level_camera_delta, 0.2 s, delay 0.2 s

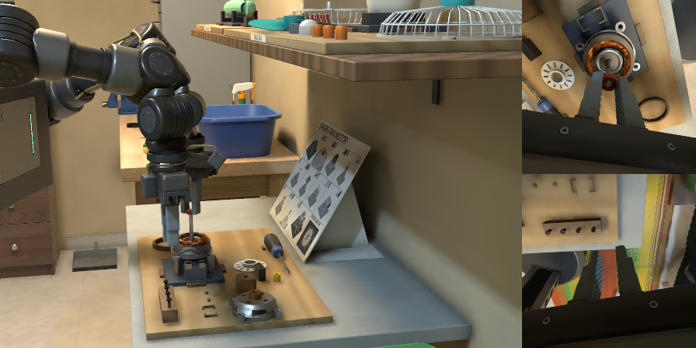R -160 377 1170, 0 100 0, 36 0 -93, 18. L -152 399 1438, 0 100 0, -89 0 45, 17. Base. Camera 558, 0 22 97, 100 1 0

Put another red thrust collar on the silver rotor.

R500500500 L500510500500500500491 B500500500
